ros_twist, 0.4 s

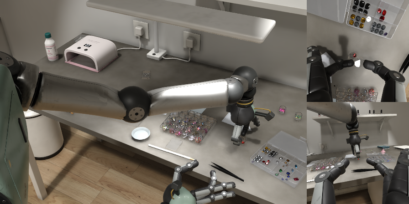R 554 112 91, 81 56 18, 57 -82 -1, 40, tips 0 -30 145, 23 99 133, 0 28 146, -23 99 133. L 749 260 27, 4 -6 -100, -72 -69 1, 19, tips 0 21 129, 23 -93 137, 0 -16 131, -23 -93 136. Camera 283 -529 860, 17 78 -60, 97 -24 -4

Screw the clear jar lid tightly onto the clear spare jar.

right_twist: {linear: {x: 0.000, y: 0.000, z: 0.000}, angular: {x: 0.00, y: 0.00, z: 0.00}}
right_gripper: {position: 0.041}
right_thumb: {thumb_x: 0.000, thumb_y: 0.000, thumb_z: 0.000}
right_index: {index_x: 0.000, index_y: 0.000, index_z: 0.000}
right_middle: {middle_x: 0.000, middle_y: 0.000, middle_z: 0.000}
right_ring: {ring_x: 0.000, ring_y: 0.000, ring_z: 0.000}
left_twist: {linear: {x: 0.018, y: 0.001, z: -0.003}, angular: {x: -0.02, y: 0.00, z: 0.11}}
left_gripper: {position: 0.016}
left_thumb: {thumb_x: 0.000, thumb_y: 0.000, thumb_z: 0.000}
left_index: {index_x: 0.000, index_y: -0.004, index_z: -0.001}
left_middle: {middle_x: 0.000, middle_y: 0.000, middle_z: 0.000}
left_ring: {ring_x: 0.000, ring_y: -0.012, ring_z: -0.012}
